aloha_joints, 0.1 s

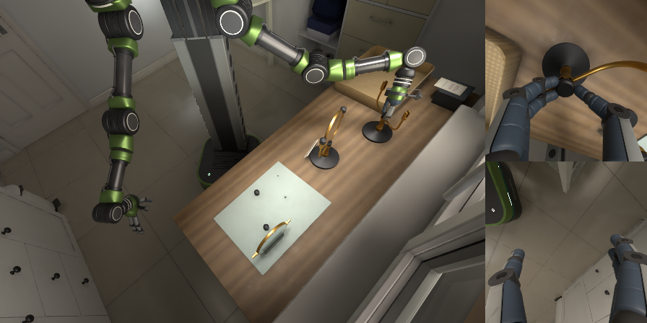R joints -1 51 24 0 -115 1, 646 -212 -10, 0 0 -100, 100 0 0, 126, tips 0 -75 146, 12 74 147, -12 74 147. L joints 88 47 55 41 -109 85, 167 844 127, 0 1 -100, 95 -31 -1, 22, tips 0 20 144, 12 -19 146, -12 -18 145. Torso joints 566. Base. Camera 948 405 946, -53 -17 -83, -11 98 -13
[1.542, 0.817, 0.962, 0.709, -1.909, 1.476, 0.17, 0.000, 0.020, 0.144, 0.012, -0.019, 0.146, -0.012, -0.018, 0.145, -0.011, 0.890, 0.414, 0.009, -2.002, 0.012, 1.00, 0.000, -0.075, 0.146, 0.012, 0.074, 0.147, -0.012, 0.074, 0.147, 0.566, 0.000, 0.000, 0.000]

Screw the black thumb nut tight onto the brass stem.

[1.544, 0.801, 0.990, 0.719, -1.876, 1.551, 0.20, 0.000, 0.022, 0.144, 0.012, -0.021, 0.146, -0.012, -0.020, 0.145, -0.011, 0.890, 0.414, 0.008, -2.002, 0.011, 1.00, 0.000, -0.075, 0.146, 0.012, 0.074, 0.147, -0.012, 0.074, 0.147, 0.566, 0.000, 0.000, 0.000]
